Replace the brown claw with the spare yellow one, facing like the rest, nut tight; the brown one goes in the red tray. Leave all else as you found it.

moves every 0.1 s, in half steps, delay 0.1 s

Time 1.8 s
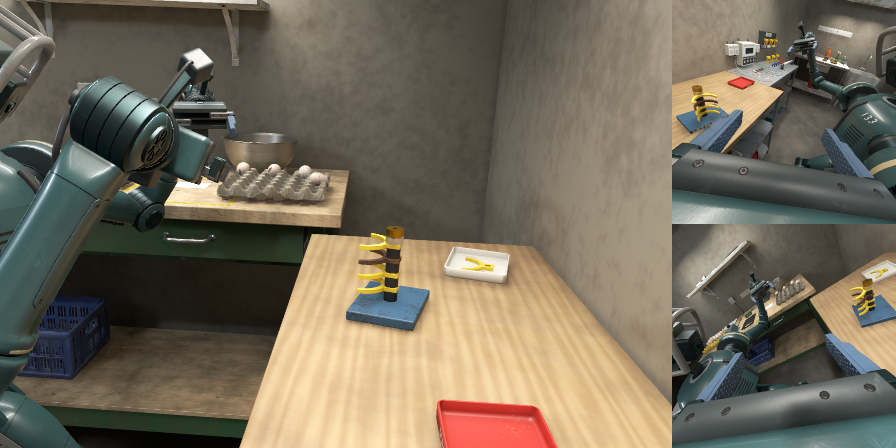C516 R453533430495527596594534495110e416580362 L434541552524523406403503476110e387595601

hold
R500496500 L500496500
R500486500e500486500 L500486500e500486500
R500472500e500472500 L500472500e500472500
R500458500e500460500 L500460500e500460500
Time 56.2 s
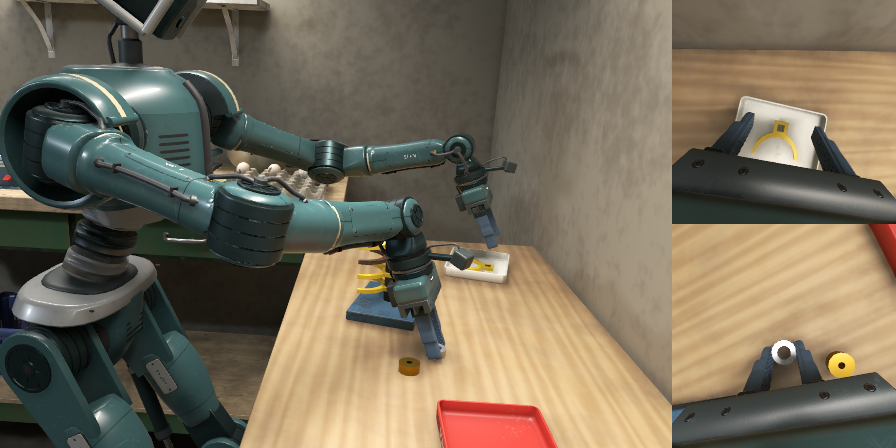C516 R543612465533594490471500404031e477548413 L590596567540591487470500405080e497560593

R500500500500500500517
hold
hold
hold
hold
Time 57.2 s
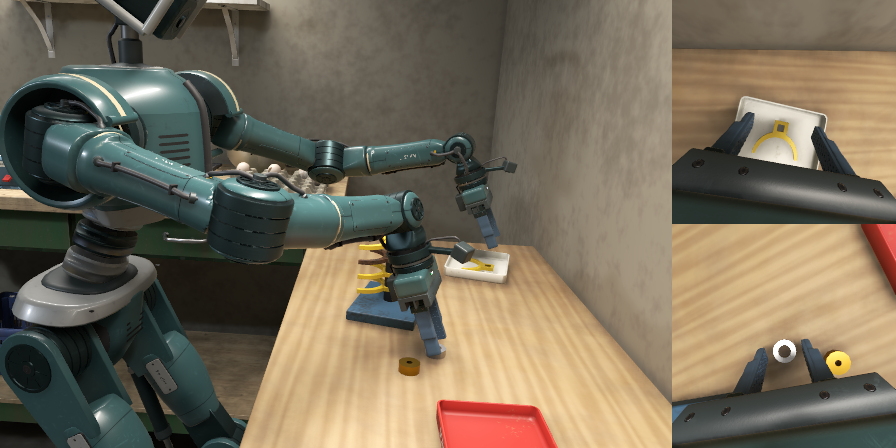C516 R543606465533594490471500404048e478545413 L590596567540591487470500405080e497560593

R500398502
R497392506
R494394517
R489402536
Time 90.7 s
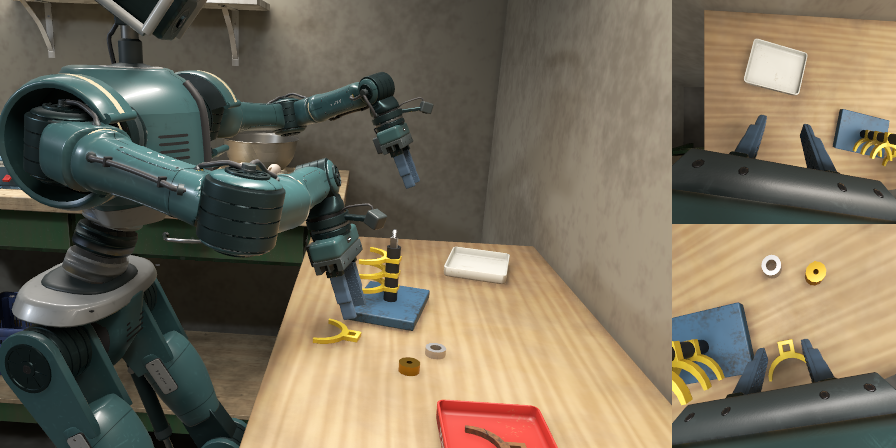C516 R511601477532594491471500404048e475543409 L544567571541590487471500404048e471539629

hold
hold
R500512500500502500494
R500528500
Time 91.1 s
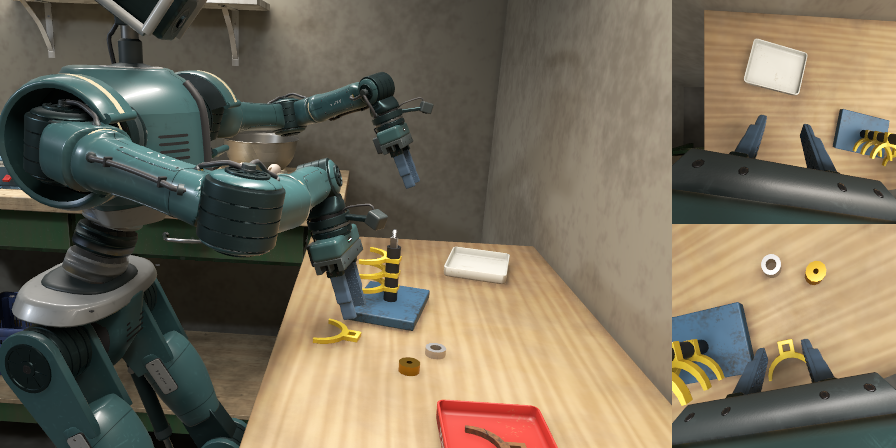C516 R511602477531595490471500404047e475544409 L544566571541590487471500404048e471539629

R500540500
R500542500
R498536500
R498528500
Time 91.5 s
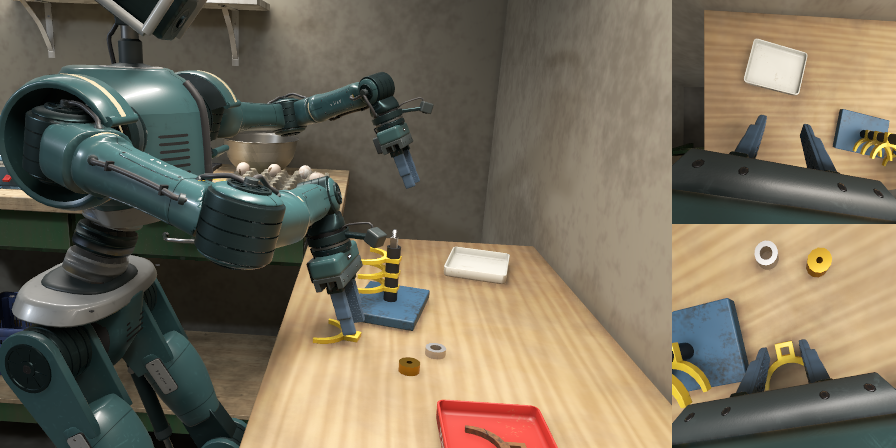C516 R511610477531595490470500404042e475548409 L544567571541590487471500404048e471539629

R500516500
hold
hold
hold
R500500500500500500460
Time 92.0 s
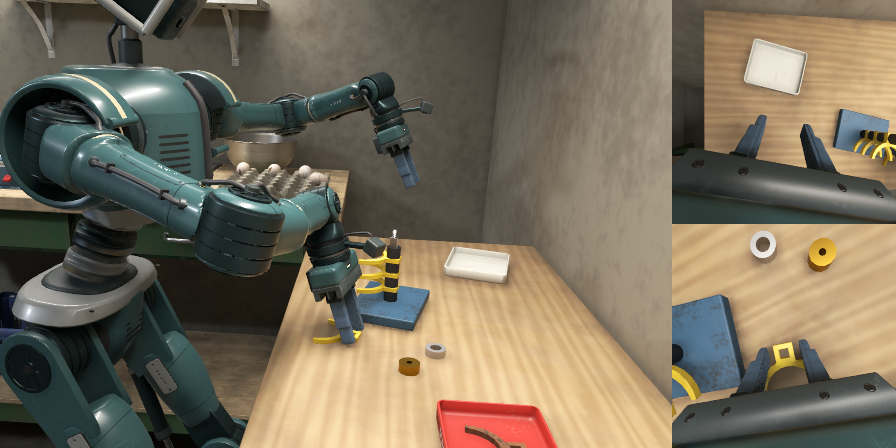C516 R511612477531595490470500404042e475549409 L544566571541590487471500404048e471539629

R500500500500502500460
R500500500500502500464
hold
hold
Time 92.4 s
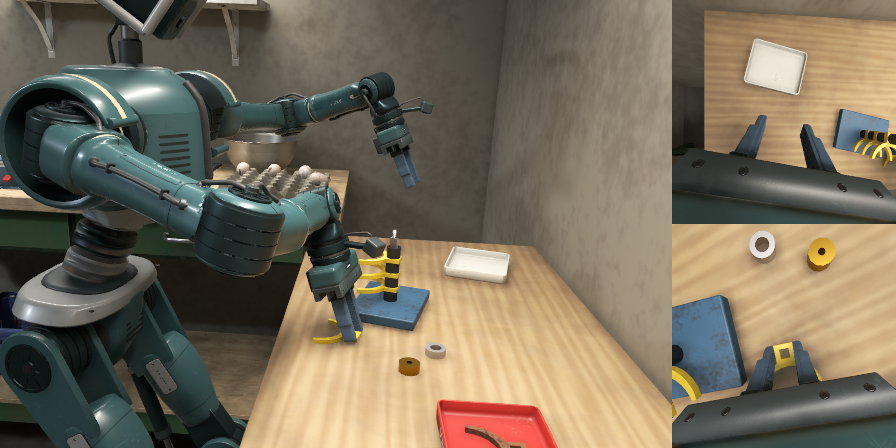C516 R511612477531595490470500405025e475549410 L544567571541590487471500404048e471539629

hold
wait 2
R500478502
R501454504
R503424506
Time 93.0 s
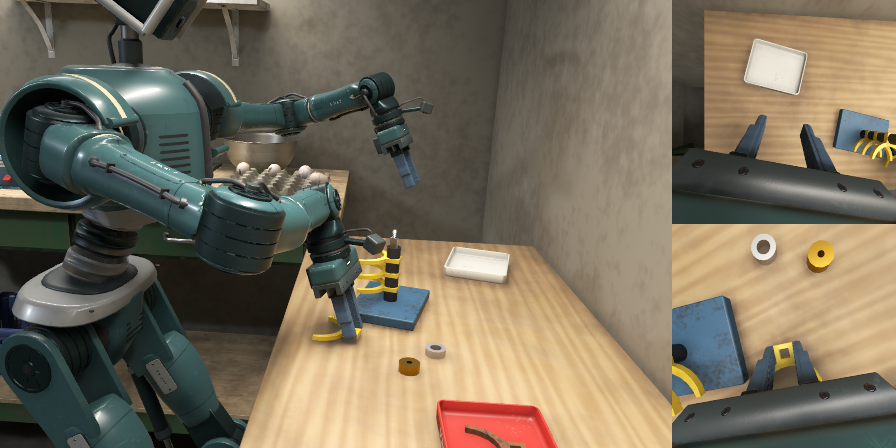C516 R511607477531595490470500405025e475547409 L544567571541590487471500404048e471539629

R503406506500498500500
R503394510e511440507
R506392515
R512396531
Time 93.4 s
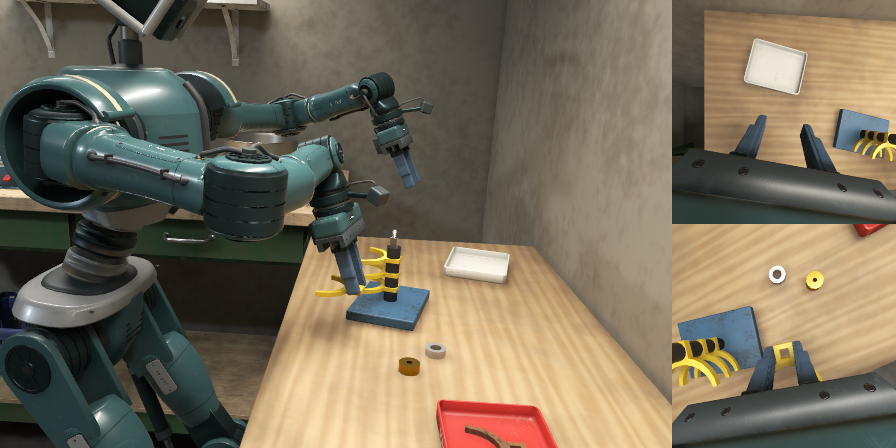C516 R512586479531595491471500404025e477536411 L544567571541591487471500404048e471540629

R521408548
R530428571
R538452588
R541476595
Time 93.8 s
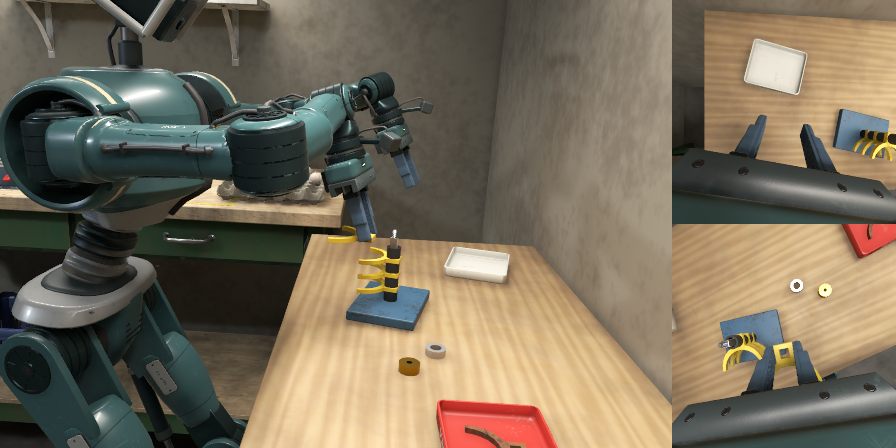C516 R517571493530595490470500404025e484528425 L544566571541590487471500404048e471539629

R540492589
R532500572502498498500
R522502547
R511502525
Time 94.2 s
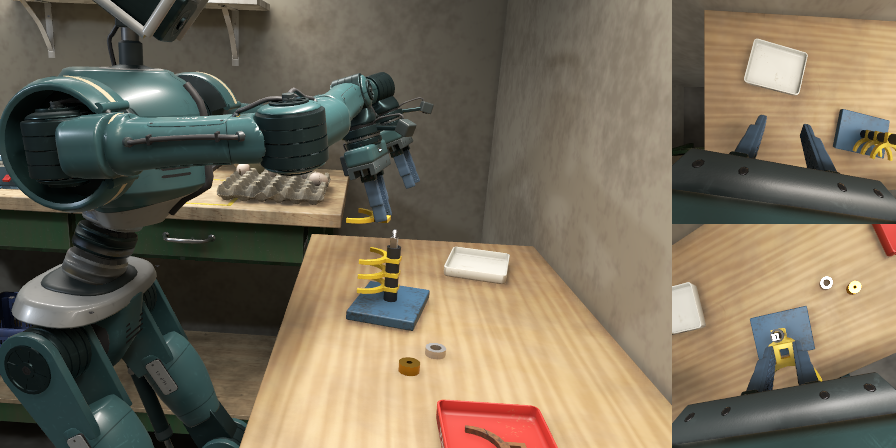C516 R523570508531595491471500404025e487526441 L544567571541590487471500404048e471539629

R505502507
hold
hold
R500500500
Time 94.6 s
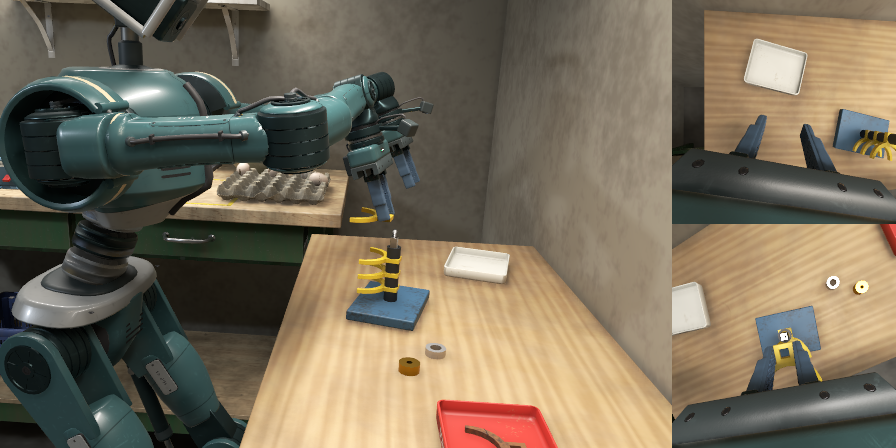C516 R524570509531595491471500404025e487526441 L544567571541590487471500404048e471539629

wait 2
R513502494
R527506490
R527516490
R517526494
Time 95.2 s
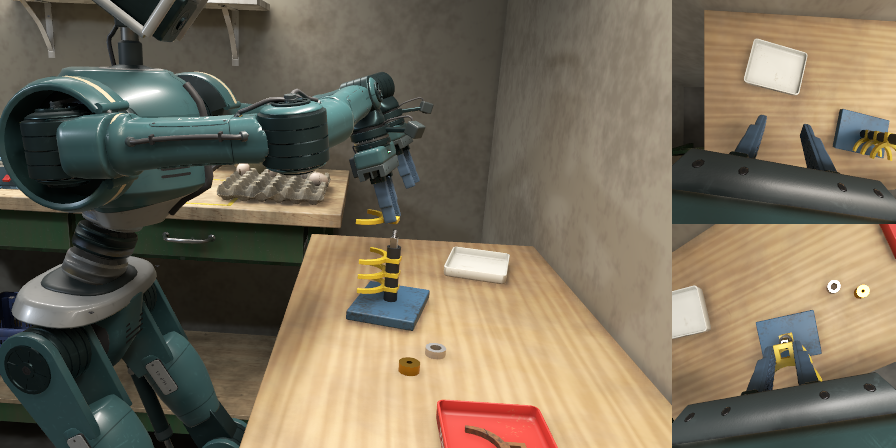C516 R528571507531595491471500404025e487527441 L544567571541590487471500404048e471539629

R508530497
R502530498
R500526500
R500522500
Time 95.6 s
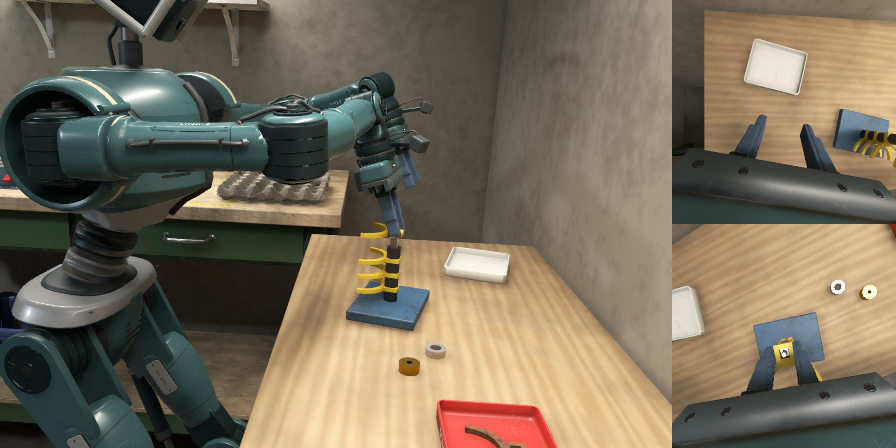C516 R529577507531595491471500404025e487530441 L544567571541590487471500404048e471539629

R500522500
R500524498
R500516500
hold
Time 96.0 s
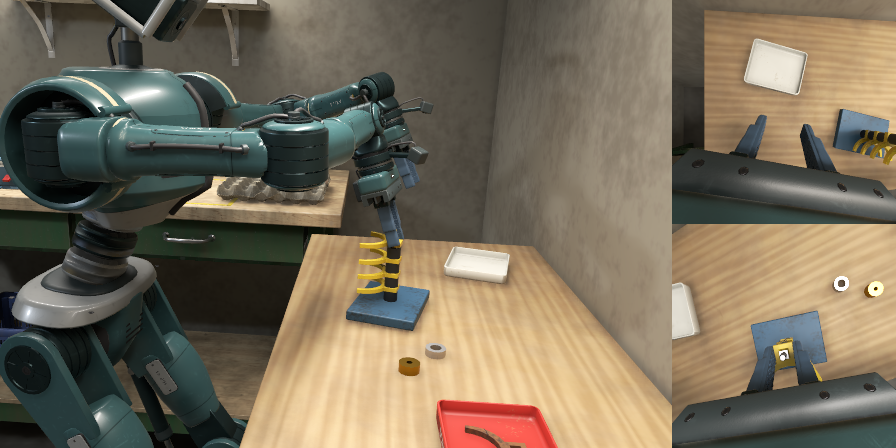C516 R529582507531595491471500404025e487532441 L544567571541590487471500404048e471539629

hold
hold
R502498500500500500529
hold
R500500500
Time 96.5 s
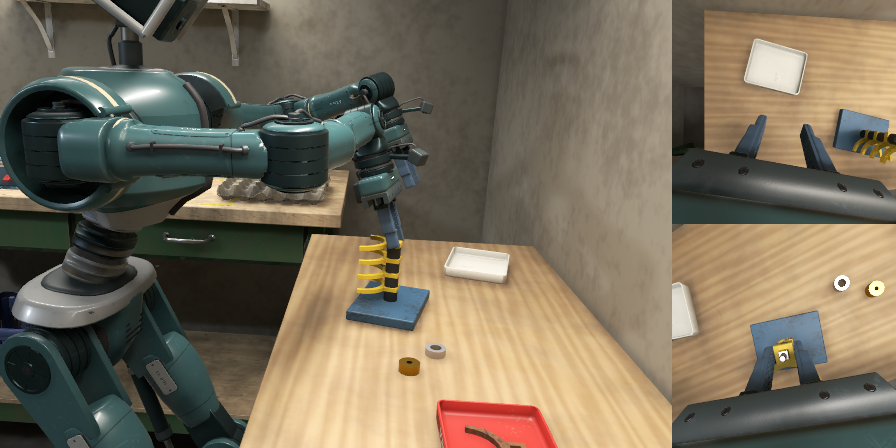C516 R529581507531595491471500404037e487532441 L544566571541590487471500404048e471539629

hold
hold
hold
R500490500
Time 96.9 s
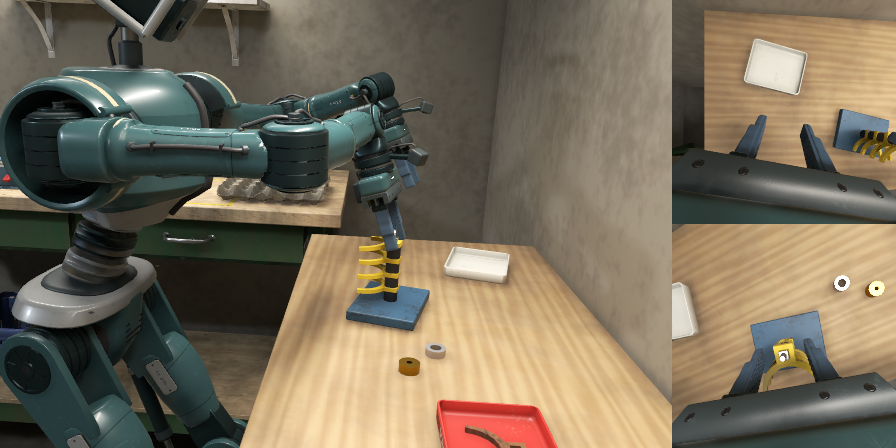C516 R529582507531595491471500404054e487532441 L544566571541590487471500404048e471539629

R500470500
R504454487
R510446466
R520456439498500498500
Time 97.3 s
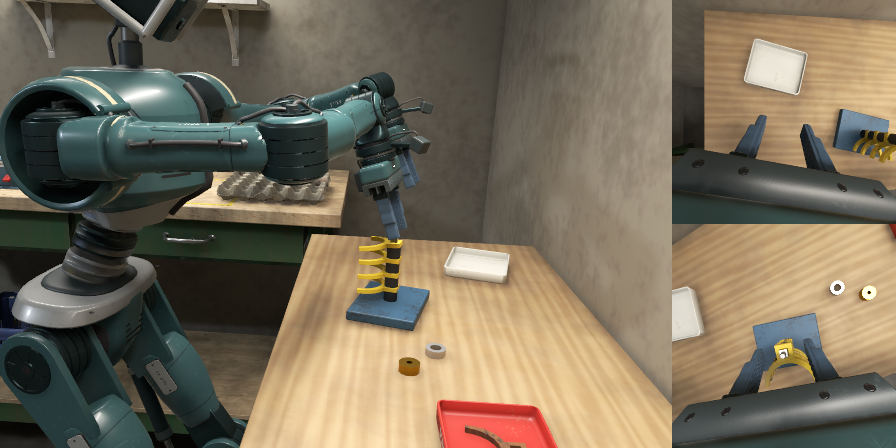C516 R530573504531595491471500404054e487528438 L544567571541590487471499404048e471539629

R527478416
R533496401500500498500
R534504395500500498500
R531514401499500496500
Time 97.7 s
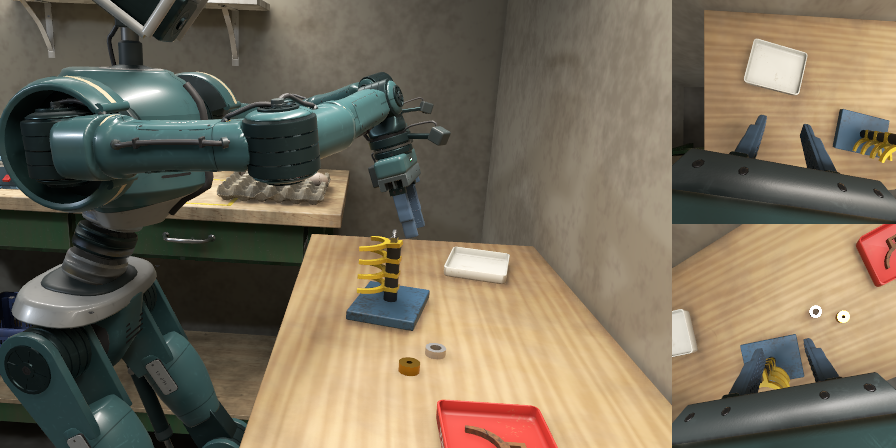C516 R537571485533594490471500404054e483528424 L544567571541590487471499404048e471539629

R530530405
R526554420500500498500
R522578437498500498500
R515592460497500496500
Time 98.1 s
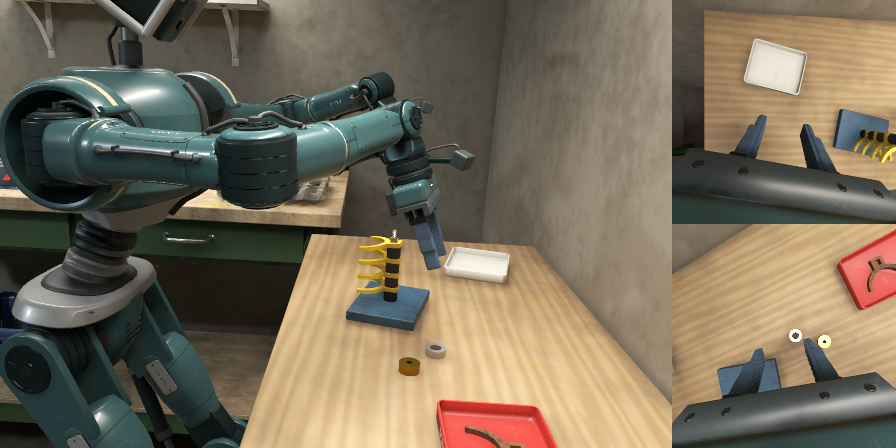C516 R542581468534593490471500404054e479534413 L544566571541590487471500404048e471539629

R507596479
R503582492
R502562498
R500534500500500498500
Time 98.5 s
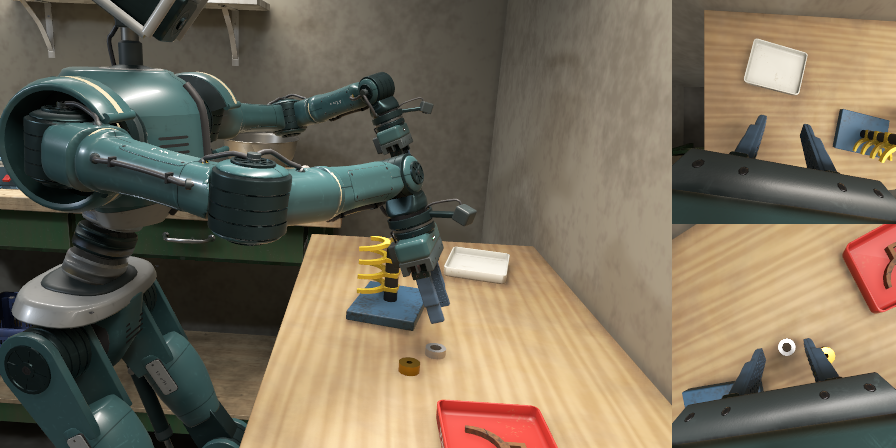C516 R543598465535593489471500404054e477542411 L544567571541590487471500404048e471539629

R498516502
hold
hold
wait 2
R500514500500500500493
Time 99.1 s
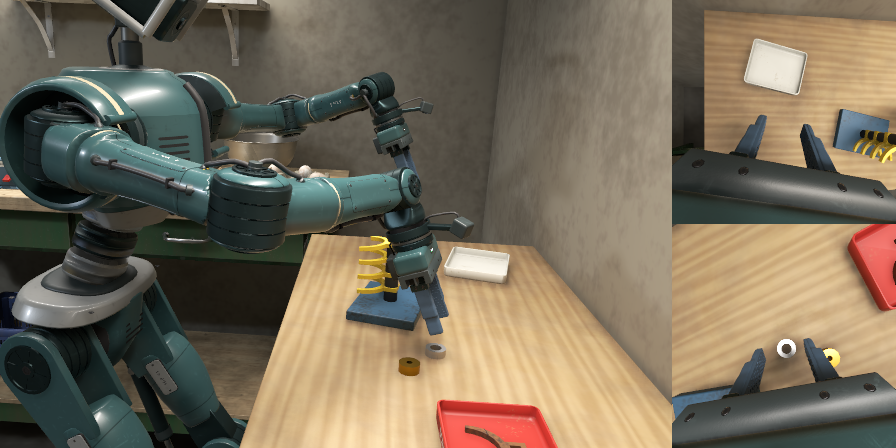C516 R543600465536593489471500404054e477543412 L544566571541590487471500404048e471539629

R500528500
R500542500
R500544500
R500538500e501512506
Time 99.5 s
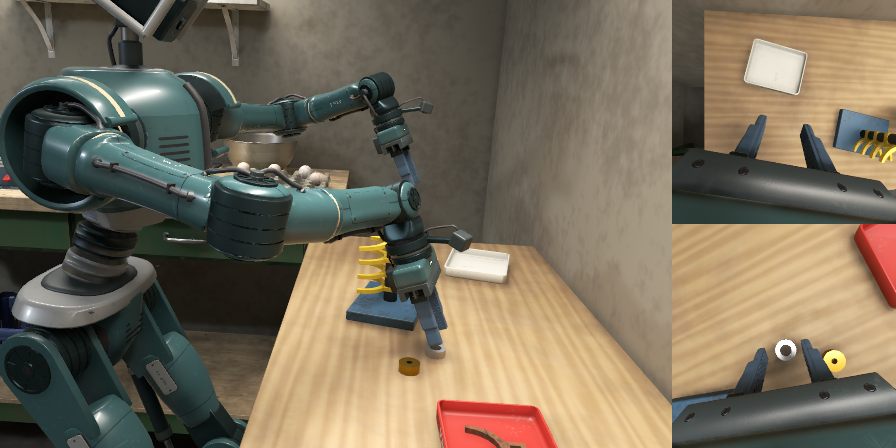C516 R543608465536593489471500404047e477547412 L544567571541590487471500404048e471539629

R500528500
R500514500
hold
hold
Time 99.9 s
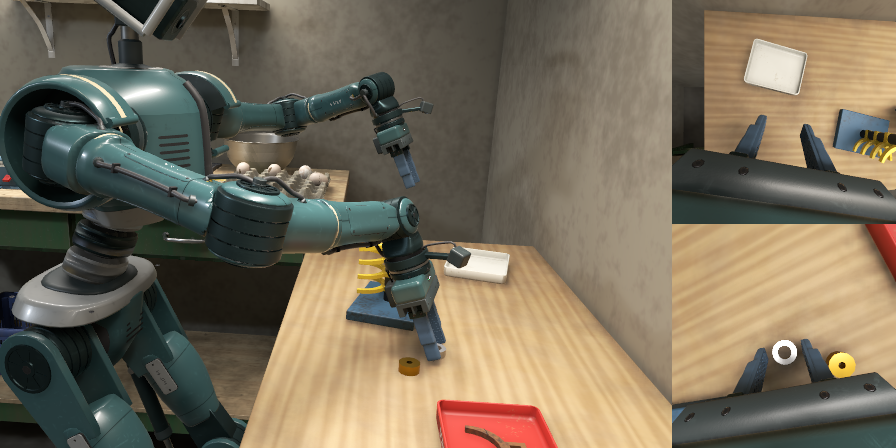C516 R543612465536593489471500404047e477548413 L544567571541590487471500404048e471539629

hold
R500500500500500500460
R500500500500500500460
R500500500500500500460
R500500500500500500467
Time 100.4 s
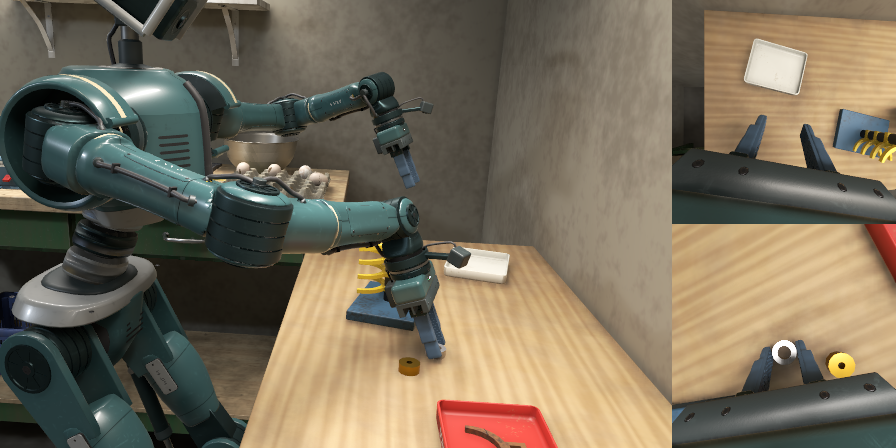C516 R543612465536593489471500404031e477548413 L544567571541590487471500404048e471539629

hold
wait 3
R498480502
R499454504
R497424506
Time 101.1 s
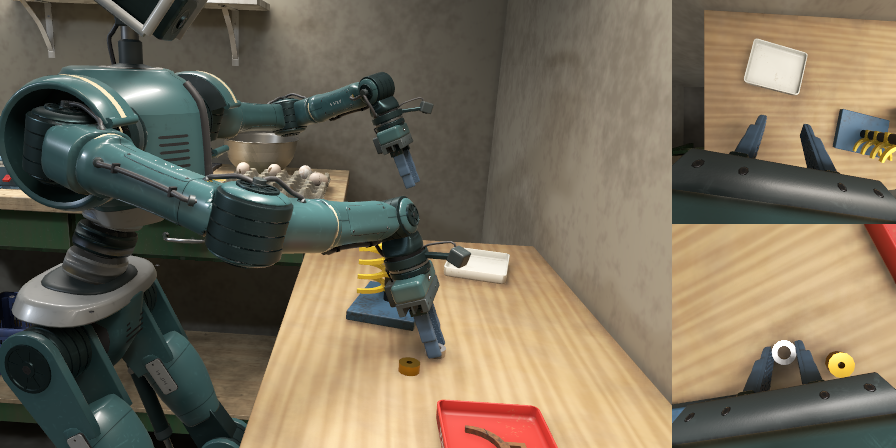C516 R543609466536593489471500404031e477546412 L544567571541590487471500404048e471539629

R497404508
R496392513
R492388517
R484396532
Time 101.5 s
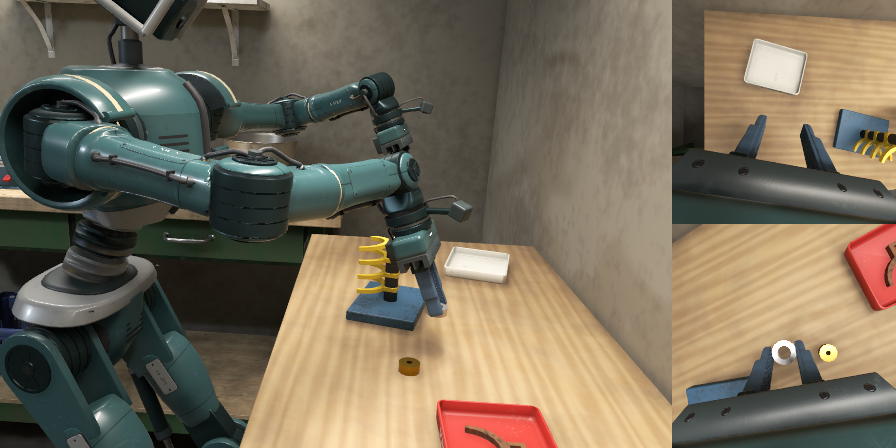C516 R542589468536593489471500404031e478536412 L544566571541590487471500404048e471539629

R477406552
R467430573
R460452590
R455476599e525476567
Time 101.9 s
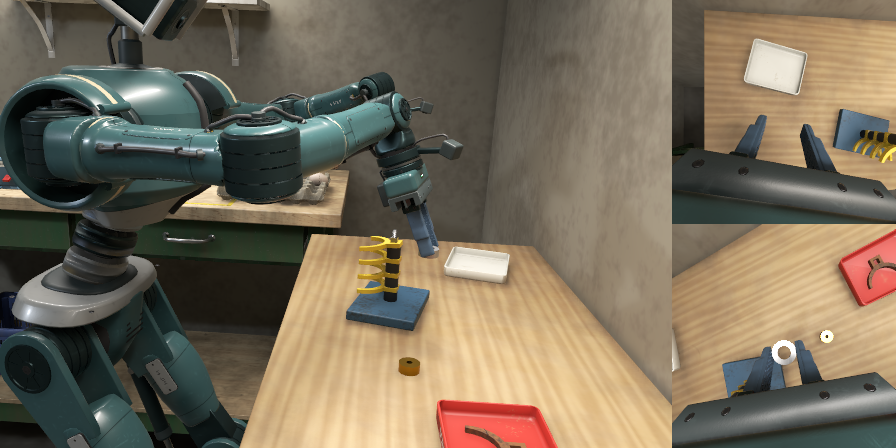C516 R536571479536593489471500404031e482528421 L544567571541590487471500404048e471539629

R455492601
R457500599
R460502592
R467502573
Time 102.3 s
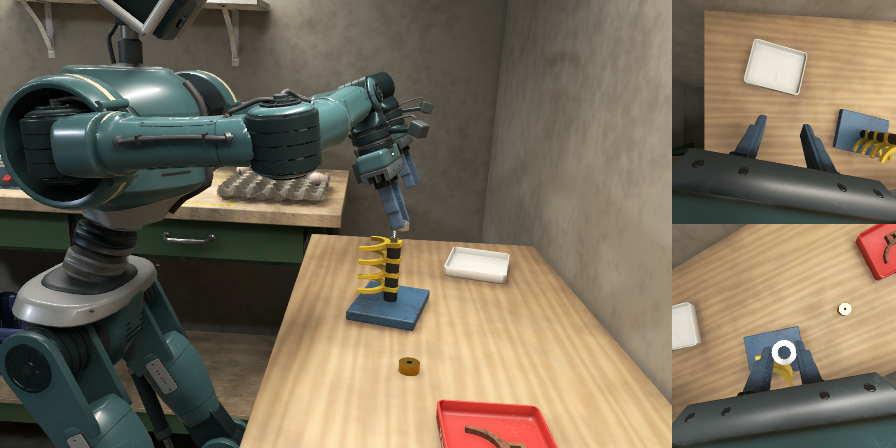C516 R527569500536593489471500404031e486526436 L544567571541590487471500404048e471539629

R478502549
R489502524
R497500508
hold
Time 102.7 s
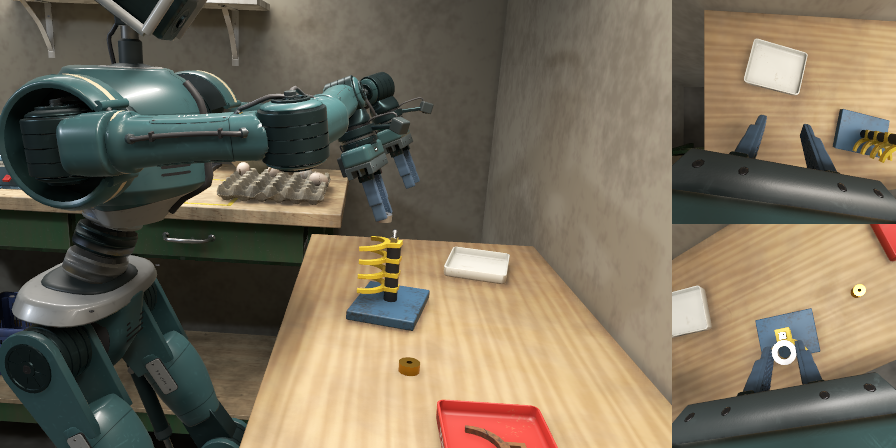C516 R523570509536593489471500404031e487526441 L544567571541590487471500404048e471539629

hold
hold
R517502494
R533506490
R531518490
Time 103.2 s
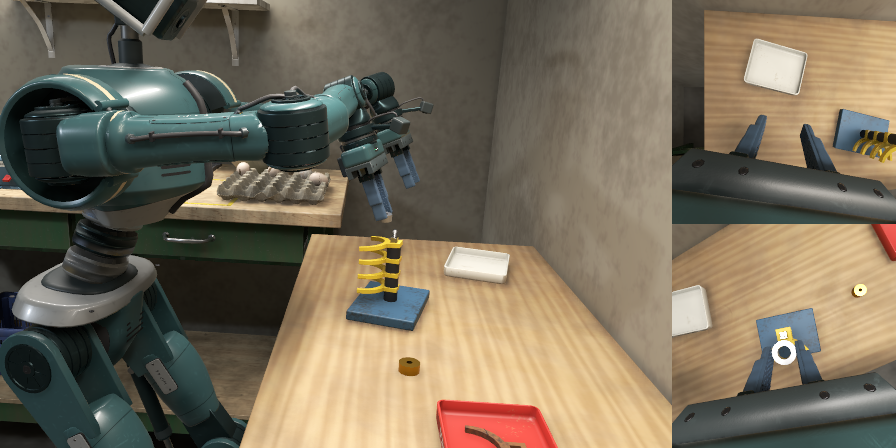C516 R525570508536593489471500404031e487526441 L544566571541590487471500404048e471539629

R518528496
R508532499
R502532500
R500528500
